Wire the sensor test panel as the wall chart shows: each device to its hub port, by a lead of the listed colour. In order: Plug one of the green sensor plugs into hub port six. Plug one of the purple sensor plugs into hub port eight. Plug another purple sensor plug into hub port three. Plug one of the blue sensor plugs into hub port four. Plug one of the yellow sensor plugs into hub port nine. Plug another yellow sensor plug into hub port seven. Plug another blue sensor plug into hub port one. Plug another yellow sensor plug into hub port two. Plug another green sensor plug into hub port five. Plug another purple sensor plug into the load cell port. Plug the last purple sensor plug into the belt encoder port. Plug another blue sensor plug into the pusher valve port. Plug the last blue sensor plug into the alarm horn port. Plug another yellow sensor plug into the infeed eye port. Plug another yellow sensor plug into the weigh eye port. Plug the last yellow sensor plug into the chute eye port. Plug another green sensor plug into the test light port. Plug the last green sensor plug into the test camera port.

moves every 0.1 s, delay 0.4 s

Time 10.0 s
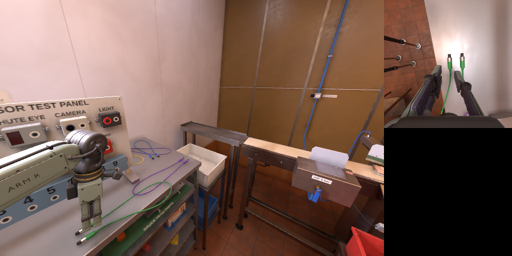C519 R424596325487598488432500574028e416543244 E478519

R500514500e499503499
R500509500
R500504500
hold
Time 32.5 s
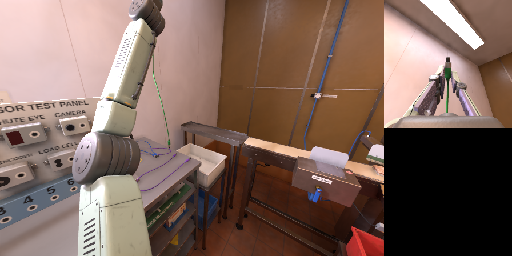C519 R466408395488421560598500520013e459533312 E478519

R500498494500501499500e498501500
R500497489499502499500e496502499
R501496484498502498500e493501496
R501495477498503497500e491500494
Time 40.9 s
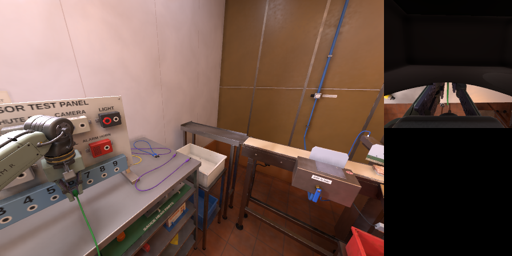C519 R399586342488599510563500577013e410557251 E478519

R492500506
R492501507
R493501506
R495501504
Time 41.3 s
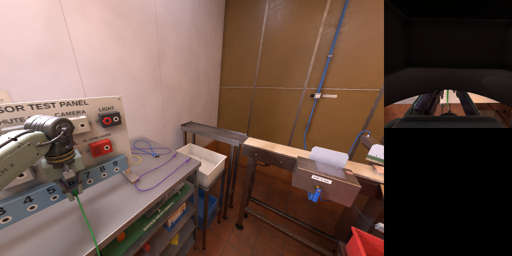C519 R399586343488599509563500577013e410557252 E478519

R498501502
R501501499
hold
R501500499
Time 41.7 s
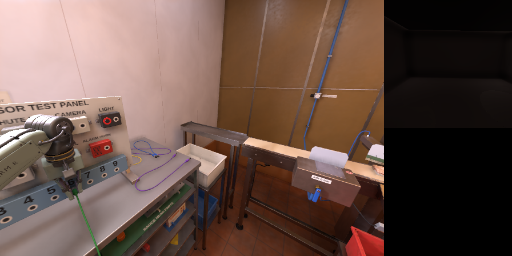C519 R397586344489599509563500577013e410557254 E478519

hold
hold
hold
R500500500
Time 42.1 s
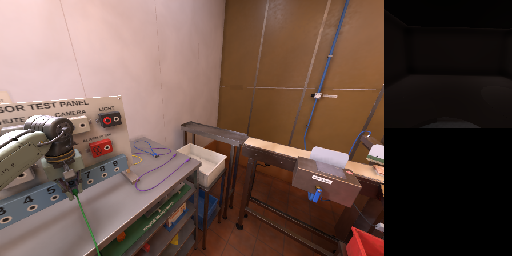C519 R398587343487599510563500577013e410557252 E478519

R500500500500500500515
hold
hold
hold
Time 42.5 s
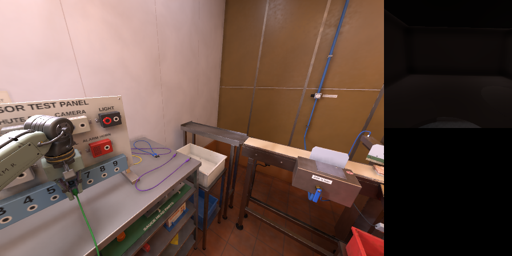C519 R398587343487599510563500578013e410557252 E478519

hold
hold
R500498499
R505490496
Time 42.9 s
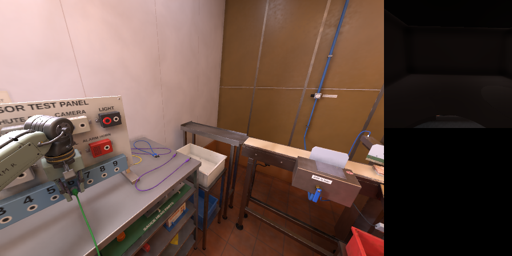C519 R398587343487599510563500578029e410558252 E478519

R510480491e504487494
R518473485
R522474482
R516484487
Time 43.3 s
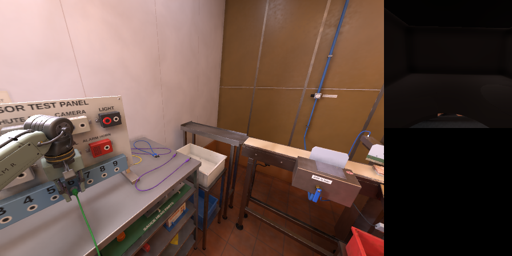C519 R398586343487599510563500578029e410557252 E478519

hold
hold
hold
hold
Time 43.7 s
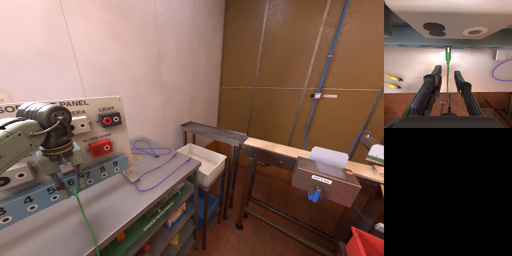C519 R406576337487599511563500578029e412552248 E478519

hold
R500500500
hold
hold
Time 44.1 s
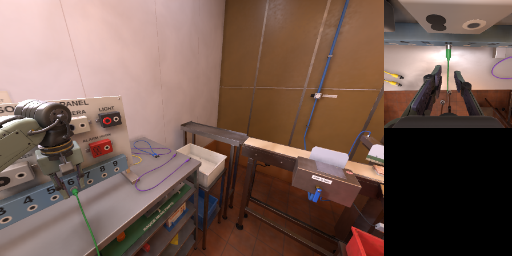C519 R406576337487599510563500578029e412552248 E478519

hold
hold
hold
hold
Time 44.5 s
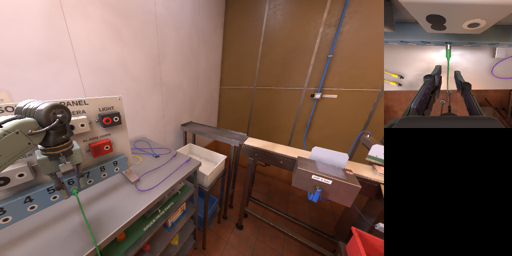C519 R406576337487599510563500578029e412552248 E478519

hold
hold
hold
hold
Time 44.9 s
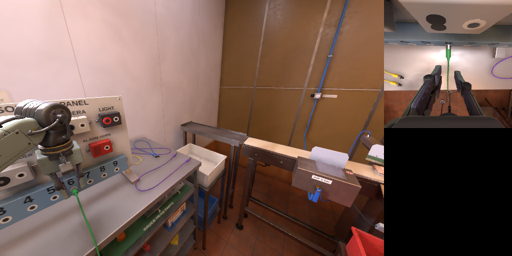C519 R406576337487599510563500578029e412552248 E478519

hold
hold
hold
hold
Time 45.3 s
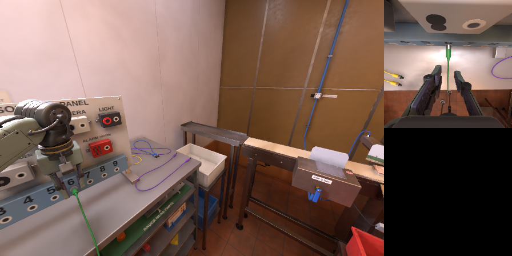C519 R406576337487599510563500578029e412552248 E478519

hold
hold
hold
hold
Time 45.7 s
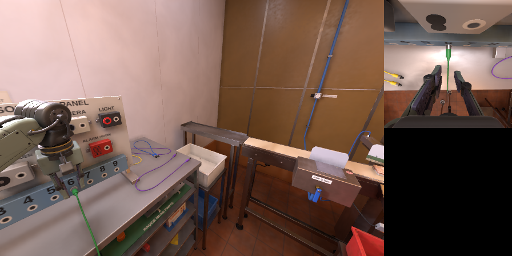C519 R406576337487599510563500578029e412552248 E478519

hold
hold
hold
hold
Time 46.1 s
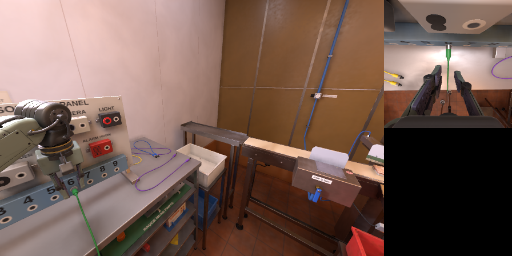C519 R406576337487599510563500578029e412552248 E478519

hold
hold
hold
hold
